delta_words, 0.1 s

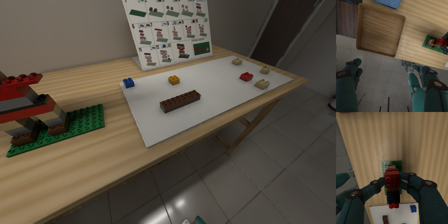R -345 75 149, 0 100 0, -42 0 91, 25, tips 0 -21 145, 12 21 146, -12 21 147. L -522 -125 -72, 0 100 0, 78 0 63, 126, tips 0 75 145, 12 -74 147, -12 -74 147. Base. Head -39 46. Camera 999, 0 72 70, 100 0 0

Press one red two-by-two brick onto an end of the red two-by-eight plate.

R right 1 down 6 tipaway 0 close 15t500527488i500478491m500478491 L right 0 E501500
